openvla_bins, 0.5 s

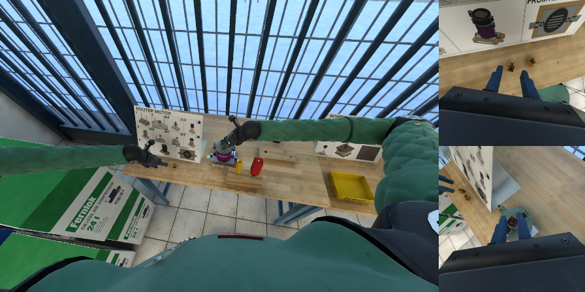R 27 -33 785, -50 15 85, 64 -61 48, 21. L -338 93 854, 26 27 93, 81 46 -36, 38. Base. Head -8 52. Camera 799, 0 -61 -79

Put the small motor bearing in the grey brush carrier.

128 136 138 128 128 128 0 128 128 128 128 128 128 88 128 128 128 128 128
